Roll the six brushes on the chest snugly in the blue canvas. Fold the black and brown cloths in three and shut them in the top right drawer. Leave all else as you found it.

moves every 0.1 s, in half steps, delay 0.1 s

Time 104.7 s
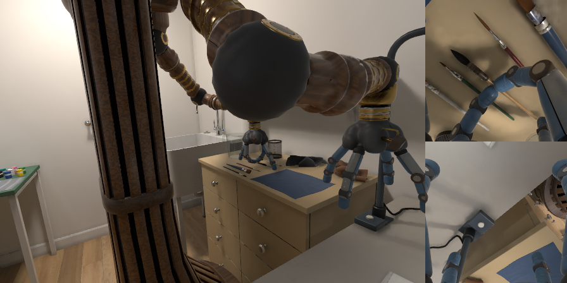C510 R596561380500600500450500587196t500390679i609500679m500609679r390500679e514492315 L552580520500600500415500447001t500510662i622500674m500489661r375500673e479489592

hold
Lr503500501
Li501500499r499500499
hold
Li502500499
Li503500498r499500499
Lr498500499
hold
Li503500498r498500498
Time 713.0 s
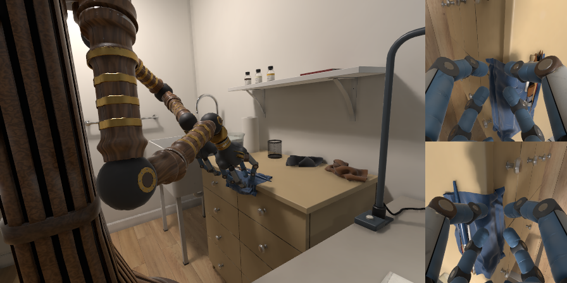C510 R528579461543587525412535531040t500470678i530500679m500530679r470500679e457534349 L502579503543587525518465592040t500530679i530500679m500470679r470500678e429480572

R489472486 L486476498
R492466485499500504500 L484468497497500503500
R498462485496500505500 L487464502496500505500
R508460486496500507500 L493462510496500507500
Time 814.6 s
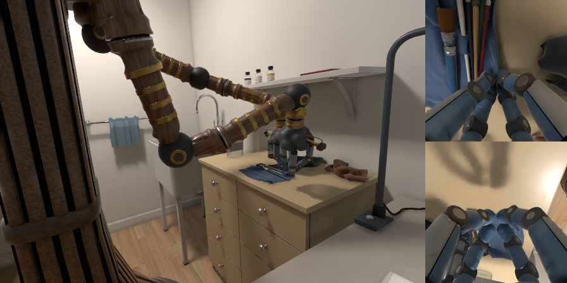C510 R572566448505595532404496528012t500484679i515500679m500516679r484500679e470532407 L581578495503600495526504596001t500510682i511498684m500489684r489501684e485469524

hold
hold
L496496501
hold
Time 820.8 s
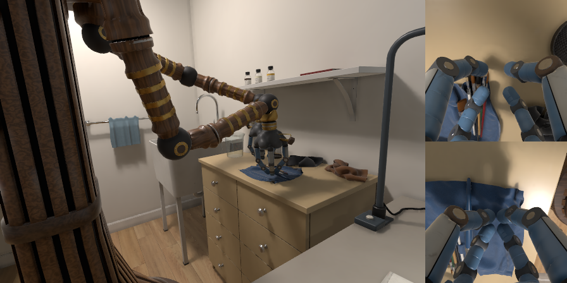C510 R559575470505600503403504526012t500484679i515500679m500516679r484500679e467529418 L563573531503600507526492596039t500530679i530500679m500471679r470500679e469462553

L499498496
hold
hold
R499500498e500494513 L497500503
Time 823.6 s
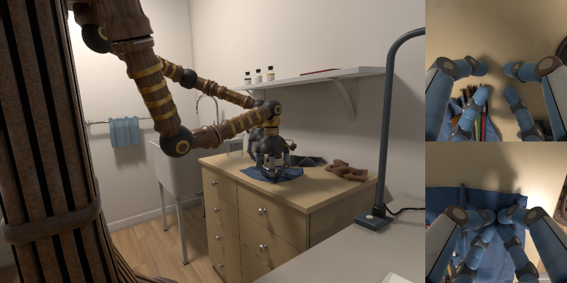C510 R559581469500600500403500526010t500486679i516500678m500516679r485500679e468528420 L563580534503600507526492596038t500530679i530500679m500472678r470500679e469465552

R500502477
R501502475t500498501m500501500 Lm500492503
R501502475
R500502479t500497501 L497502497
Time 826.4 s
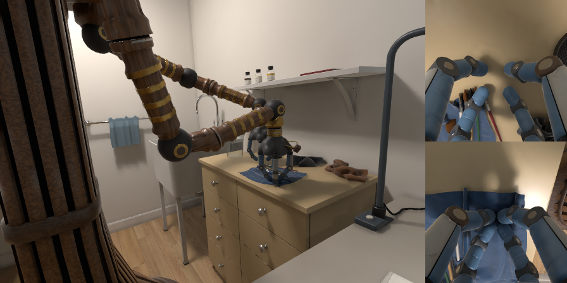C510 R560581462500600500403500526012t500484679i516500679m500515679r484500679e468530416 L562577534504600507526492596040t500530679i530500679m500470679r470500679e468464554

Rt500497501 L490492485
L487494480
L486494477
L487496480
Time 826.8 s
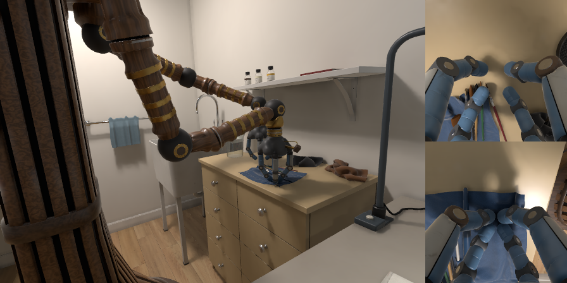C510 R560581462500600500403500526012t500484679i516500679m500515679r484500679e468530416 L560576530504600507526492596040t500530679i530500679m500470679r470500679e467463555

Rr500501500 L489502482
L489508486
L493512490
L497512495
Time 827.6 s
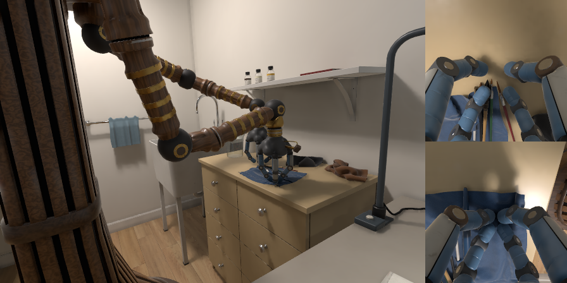C510 R560581462500600500403500526012t500484679i516500679m500515679r484500679e468530416 L558579527503600507526492596036t500530679i530500679m500474677r470500679e466465554

Lm501495502
Rt500498502 Lm501494502
Rr500499500 L498502499m501493503
L496502499
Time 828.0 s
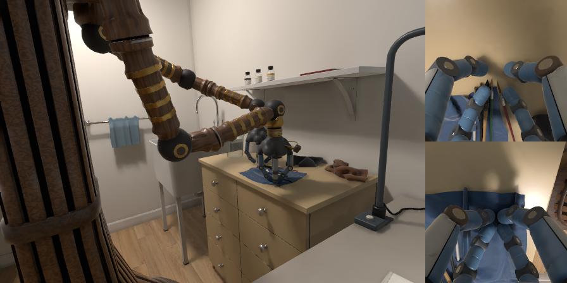C510 R560581462500600500403500526012t500484679i516500679m500515679r484500679e468530416 L558579527504600507526492596037t500530679i530500679m500473677r470500679e466466554

L495500496m501493503
Lm501492504
hold
R500502492r500501500 Lm500492503
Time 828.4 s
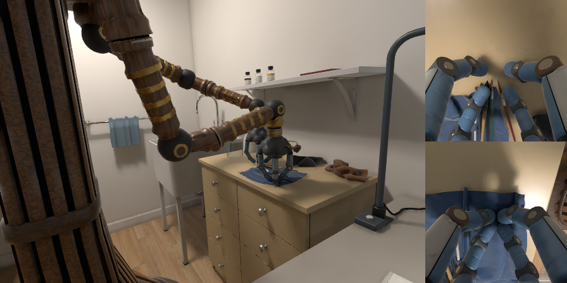C510 R560581462500600500403500526012t500484679i516500679m500515679r484499679e468530416 L558579527504600507526492596038t500530679i530500679m500472678r470500679e466465554

R501502488 Lm500492503
R503504482t500498501
R504504478 Lm501492504
R505502476
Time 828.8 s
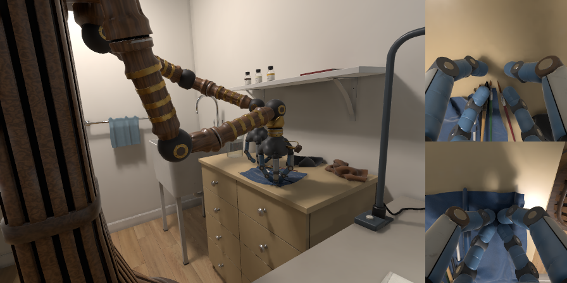C510 R561581460500600500403500526011t500485679i516500679m500515679r484500679e469530414 L558579527504600507526492596039t500530679i530500679m500471678r470500679e466465555

R505502476t500497501 Lm501491504
R504502478 L497504497
R504502478
R503502482t500497501
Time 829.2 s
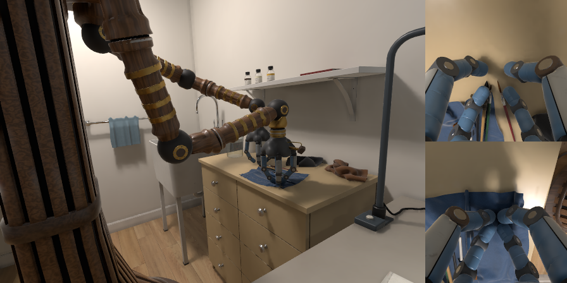C510 R562581456500600500403500526011t500484679i516500679m500515679r484500679e469531413 L558579527504600507526492596039t500530679i530500679m500471678r470500679e466465555

R502502486
Re500496508
Lm501490504
hold
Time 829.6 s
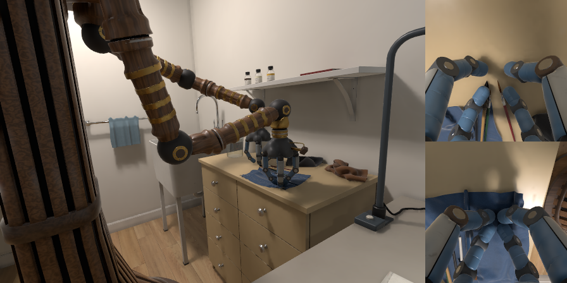C510 R563581454500600501403500526012t500484679i516500679m500515679r484500679e469531413 L558579527504600507526492596039t500530679i530500679m500471678r470500679e466465555

hold
R500502492
R501502488 L496504499
R503502482 L496504501m501489504
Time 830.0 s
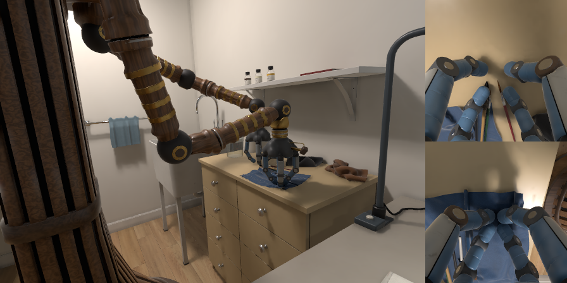C510 R563581453500600500403500526012t500484679i516500679m500515679r484500679e469531412 L558579527504600507526493596039t500530679i530500679m500471679r470500679e466465555

R506502479 L496502501
R507502477 L496502501e506496495
R507502475 L495504503
R508502473t500498501 L493504502m503491504
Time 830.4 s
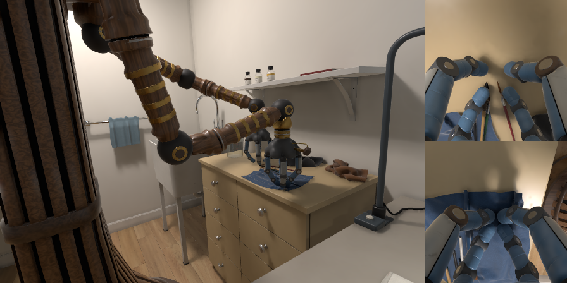C510 R565581449500600500403500526012t500484679i516500679m500515679r484500679e469531411 L558579528504600507526493596041t500530679i530500679m499469679r470500679e466464555

R507502475 L493502502
R507502475 L493502502m504492503
R507502475r500499500 L496502501m503494502
R507502475 L496502501
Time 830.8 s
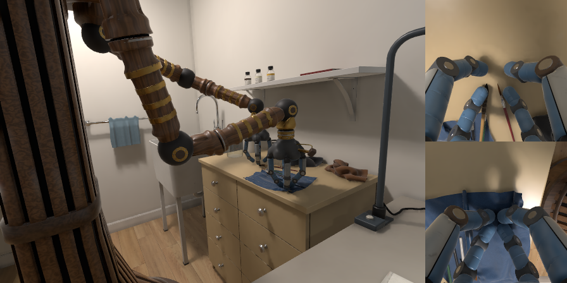C510 R567581444500600500403500526012t500484679i516500679m500515679r484500679e470532409 L557579529504600507526493596046t500530679i530500679m502464682r470500679e465464556

R505502476 L498498501m498505498
R504502480 L497496503m498507497
R503502484 Lm498507497
hold
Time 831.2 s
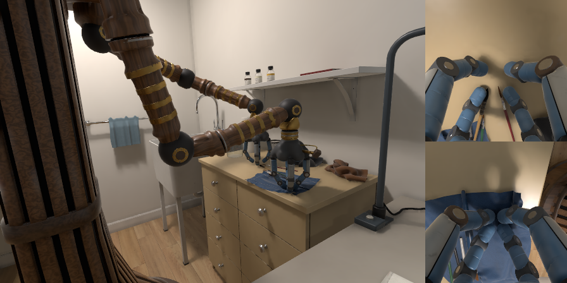C510 R568581440500600500403500526012t500484679i516500679m500515679r484500679e471532408 L556579529503600507526492596043t500530679i530500679m501467680r470500679e465464556

hold
hold
Rt500499502r500500501
hold
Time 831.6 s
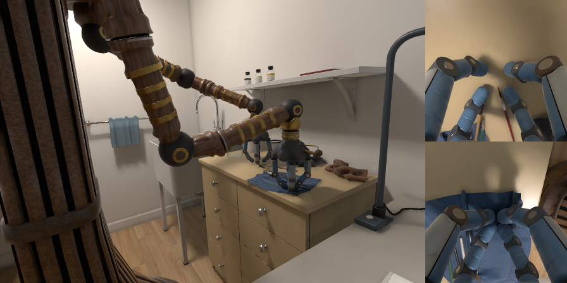C510 R568581440500600500403500526012t500484679i516500679m500515679r484500679e471532408 L556579529503600507526492596041t500530679i530500679m500470679r470500679e465464556

Re507500496
Rt500498501e510502486
Re511504482
R499504498500500500500e511502482
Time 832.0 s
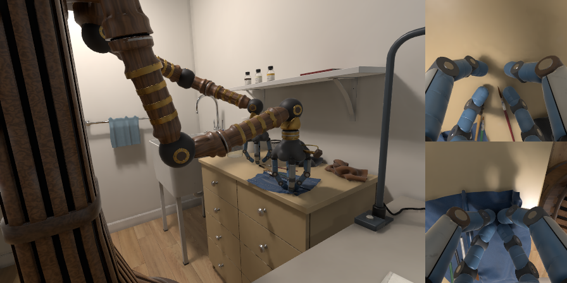C510 R568581440500600500403500526011t500485679i516500679m500515679r485500679e472532405 L556579529503600507526492596041t500530679i530500679m500470679r470500679e465464556

Rr499500499e511502484
Re513502485
hold
Re510500486
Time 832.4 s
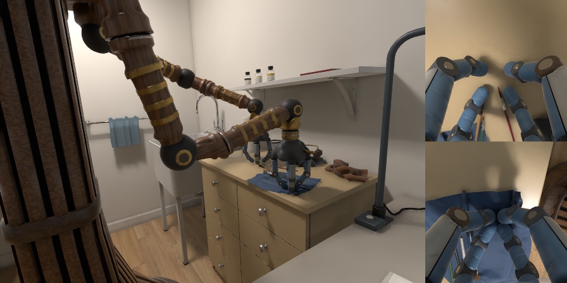C510 R569581440500600500403500526011t500485679i516500679m500515679r484500678e473533402 L556579529503600507526492596041t500530679i530500679m500470679r470500679e465464556

R497502497t500497500
Re513500485
hold
Rt500498501e512500487
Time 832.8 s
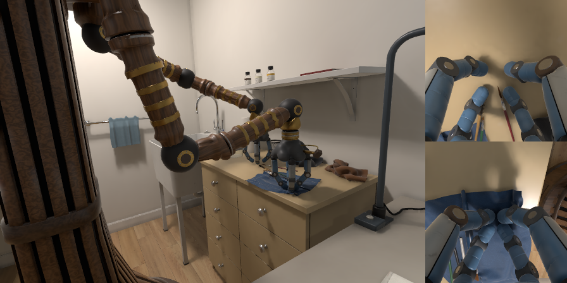C510 R568581440500600500403500526012t500484678i516500678m500515678r484500678e475534398 L556579529503600507526492596041t500530679i530500679m500470679r470500679e465464556

hold
Rt500503499i495500498m500495498r504500498e512498487
Rt500506497i491500495m500491495r509500495
Rt500508496i489500494m500489494r511500494e512500489
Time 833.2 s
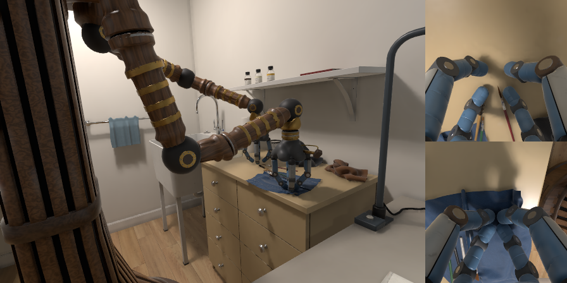C510 R568582440500600500403500526006t500486678i513500677m500512677r487500677e476534395 L556579529503600507526492596041t500530679i530500679m500470679r470500679e465464556

Rt500505497i493500496m500493496r507500496
Rt500503498r505500497e514498489
Rt500502499i495500498m500495498r505500498
Rt500497502i504500503m500505503r496501503e514498487
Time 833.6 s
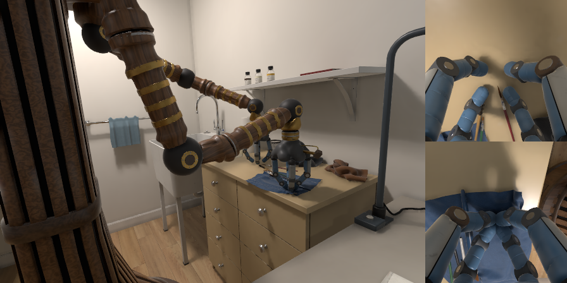C510 R568582440500600500403500526004t500487677i512500677m500511677r488499676e477534392 L556579529503600507526492596041t500530679i530500679m500470679r470500679e465464556

Rt500497502
Re514498489
Rt500498501i503500501m500503501r498500501
Rt500498501m500503501r498500501e514498487
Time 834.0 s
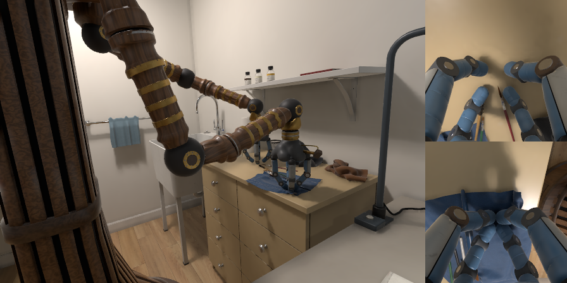C510 R568581440500600500403500526009t500485678i514500678m500514678r486500678e479534390 L556579529503600507526492596041t500530679i530500679m500470679r470500679e465464556

Ri503500501
Rt500498501m500503501r498500501e514498487
Rt500497501i503501501
Rr497500501e515496486
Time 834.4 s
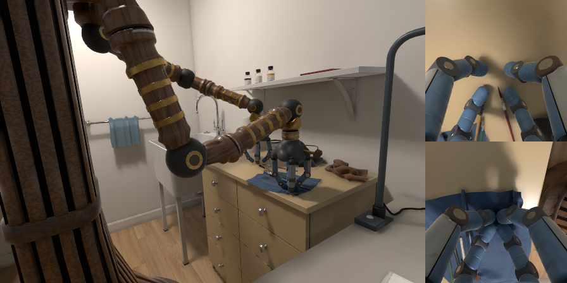C510 R568581440500600500403500526012t500484678i516500679m500515678r485500679e481534387 L556579529503600507526492596041t500530679i530500679m500470679r470500679e465464556

hold
Rt500498501e517496486
Rm501502501r498499501e517496484
Re517496484
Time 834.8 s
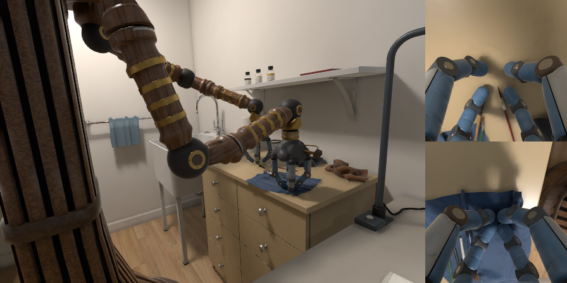C510 R568581440500600500403500526012t500484679i516500679m500516679r484500679e483533384 L556579529503600507526492596041t500530679i530500679m500470679r470500679e465464556

Re517496484
Ri501500501e519496485
Re519494485
Rt500499501e520494483
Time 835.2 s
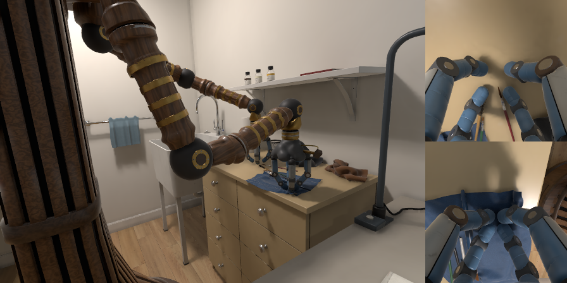C510 R568581440500600500403500526013t500484679i516500679m500516679r484500679e485533380 L556579529503600507526492596041t500530679i530500679m500470679r470500679e465464556

Rt500499501e520494481
Rt500499501e522494481
Rt500499501m501502501e523492480
Rr498500501e523490480
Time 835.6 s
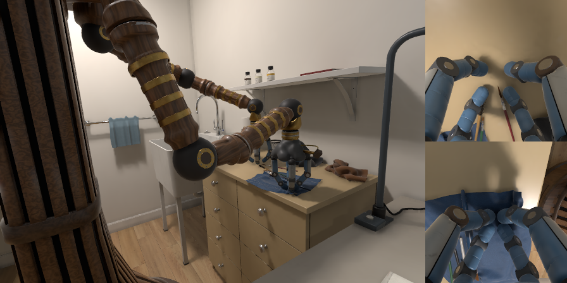C510 R568581440500600500403500526012t500484679i516500679m500516679r484500679e488532376 L556579529503600507526492596041t500530679i530500679m500470679r470500679e465464556

Ri501500501e525490478
Rt500498501e528490477
Re528488475
Rm501501501r499500501e531486474
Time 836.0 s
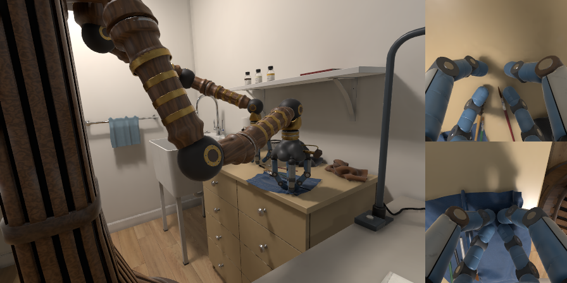C510 R568581440500600500403500526013t500484679i516500679m500516679r484500679e492530370 L556579529503600507526492596041t500530679i530500679m500470679r470500679e465464556

R500502500e533484472
Re533482472
Rm500501501e533480472
Ri501499501e536480471
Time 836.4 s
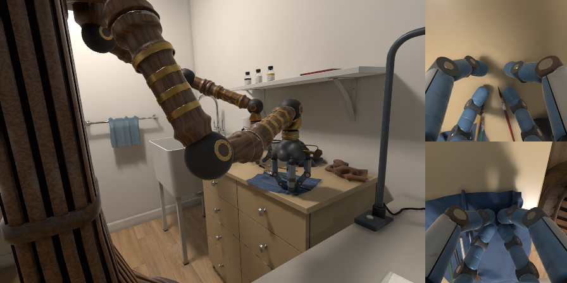C510 R568581440500600500403500526012t500484679i516500679m501516679r484500679e497527364 L556579529503600507526492596041t500530679i530500679m500470679r470500679e465464556

R498498499t500493501i507499500m500507501r493500501e531482478 L498492499
R498488499t500485501i514500500m500514501r486500501e522488490 L498480499
R500476500t500481500i518500500m500519500r481500500 L498474499
R500468500t500490499i510500500m500511499r489500499 L496478499500496500500
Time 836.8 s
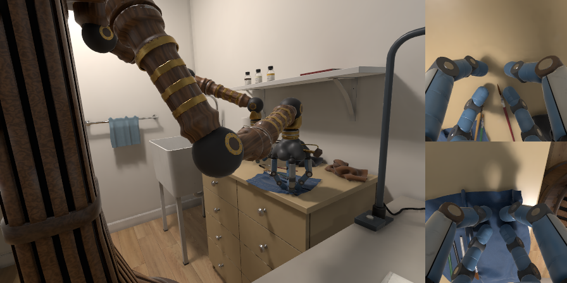C510 R568579439500600500403500526037t500471680i527500679m500527679r473500679e501525361 L557576529503600507526492596041t500530679i530500679m500470679r470500679e464463557

R499462498502500499500t500499499i503500500m500503499r497500499 L496484501500490500500
R498460493507500498500 L498490501500486500500
R500458487507500496500t500503500r502500500 L498494499500482500500
R501458482507502496500 L498494499501480498500
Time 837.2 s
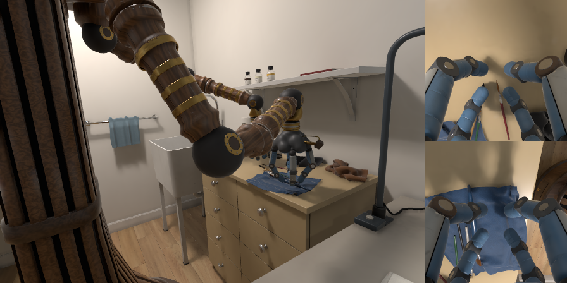C510 R569571438502600504403501526041t500470679i530500679m500530678r470500679e500525359 L556574529503600508516492598041t500530679i530500679m500470679r470500679e464462558

R505458474507502496500 L498494499501478498500
R508460467507500496500 L498494499498476499500
R507462460507500496500 L498494499498474499500e506500493
R509464457509500496500 L498492499501472498500
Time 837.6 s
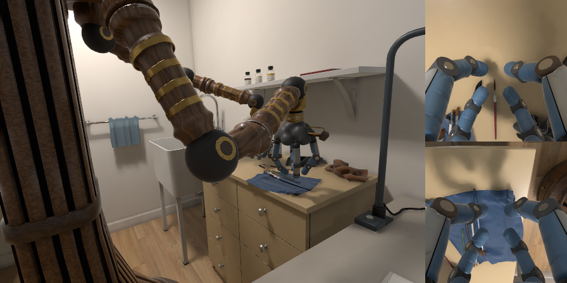C510 R571562432506599510404503527040t500470679i530500679m500530678r470500679e497526354 L556573529502600507498493600041t500530679i530500679m500470679r470500679e464462558

R510466451509500496500 L498492499501470498500
R512470445507500496500 L496492499498468499500
R514472439507502496500 L498492499498466499500
R515476436507502498500 L498494499501464498500
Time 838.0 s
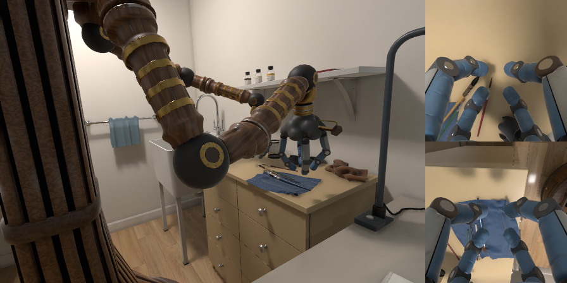C510 R574555418509598518404504528040t500470679i530500679m500530678r470500679e491527349 L556571529501600508470493595041t500530679i530500679m500470679r470500679e464463558

R512480437505500497500 L498496499501464498500e506504493
R513484441505500497500 L498494499499464498500
R510490451505500497500 L498494499499464498500
R507494462 L496494499500462500500
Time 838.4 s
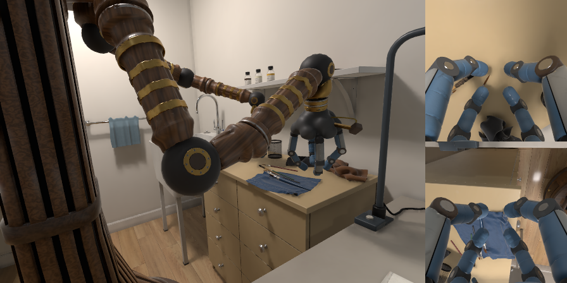C510 R577552407511597522404505528040t500470679i530500679m500530678r470500679e487527345 L557570528501600507448494585041t500530679i530500679m500470679r470500679e463464558

R502494478502500499500 L496496499500462500500
R501496490 L499496498499464498500e504504493
L497496497499464498500
L496496499499462498500
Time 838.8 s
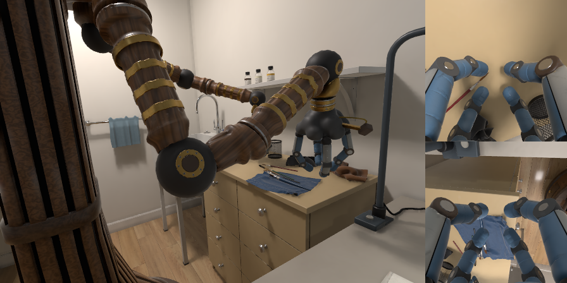C510 R578552404511597523404505528040t500470679i530500679m500530678r470500679e486527344 L556570528499600507423495564041t500530679i530500679m500470679r470500679e464465557

L496496499499462498500
L497496497500464500500
L499496496500464500500
L499498498499464498500e506504493
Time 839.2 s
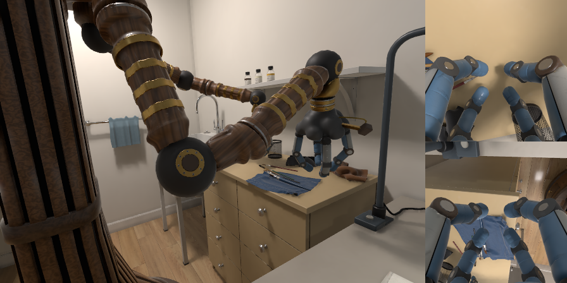C510 R578552404511597523404505528040t500470679i530500679m500530678r470500679e486527344 L556569527498600506410496543041t500530679i530500679m500470679r470500679e463467556

L497498497499462498500
L497496497499462498500
L497496497499464498500
L497496497501464498500
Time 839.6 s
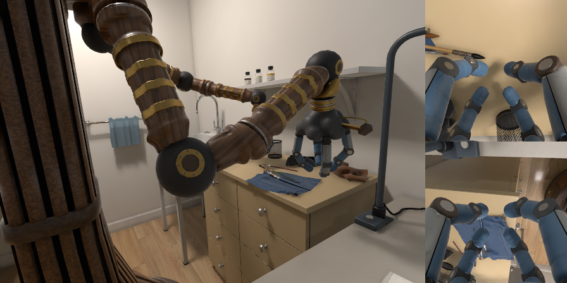C510 R578552404511597523404505528040t500470679i530500679m500530678r470500679e486527344 L556569527498600505401498512041t500530679i530500679m500470679r470500679e462469556

L497498495500462500500
L497498495498462499500e504506493
L497496497499464498500
L497496497501464498500
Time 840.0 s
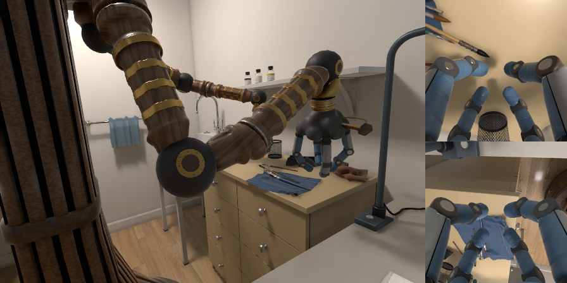C510 R578552404511597523404505528040t500470679i530500679m500530678r470500679e486527344 L556568525498600504402499483041t500530679i530500679m500470679r470500679e462470556

L497496495499462498500
L498498493499462498500
L497496495499464498500e504506493
L497496495500464500500
